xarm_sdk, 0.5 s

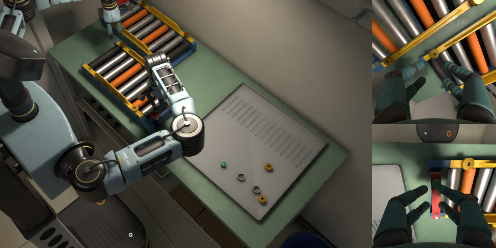R 464 -28 131, -1 0 -100, -3 100 0, 17, tips 19 -19 129, 19 15 129, -19 17 129, -19 -16 129. L 561 356 155, 0 0 -100, -53 -85 0, 34, tips 19 25 131, 19 -25 131, -19 -24 131, -19 24 131. Base. Camera -17 -666 1264, 37 38 -85, 72 -69 0
right.set_servo_cartesian([463.9, -28.3, 131.0, 179.9, -0.3, -178.2])
right.set_gripper_position(131)
right.move_thumb(18.5, -18.7, 129.4)
right.move_index(18.6, 14.7, 129.5)
right.move_middle(-18.6, 16.9, 128.9)
right.move_ring(-18.6, -16.3, 129.0)
left.set_servo_cartesian([561.2, 355.7, 155.2, -179.8, 0.1, -31.8])
left.set_gripper_position(259)
left.move_thumb(18.9, 25.2, 131.0)
left.move_index(18.6, -25.1, 131.2)
left.move_middle(-18.6, -24.5, 130.7)
left.move_ring(-18.6, 24.5, 130.8)
base.move(0.0, 0.0, 0.0)

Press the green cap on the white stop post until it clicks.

right.set_servo_cartesian([463.7, -21.1, 110.2, 179.9, -0.2, -178.2])
right.set_gripper_position(124)
right.move_thumb(18.5, -17.4, 131.4)
right.move_index(18.6, 15.5, 131.5)
right.move_middle(-18.6, 16.7, 130.8)
right.move_ring(-18.6, -16.4, 130.9)
left.set_servo_cartesian([561.6, 355.5, 154.7, -179.8, 0.2, -31.8])
left.set_gripper_position(257)
left.move_thumb(19.1, 25.3, 131.5)
left.move_index(18.6, -24.7, 131.1)
left.move_middle(-18.6, -24.7, 130.7)
left.move_ring(-18.6, 24.7, 130.8)
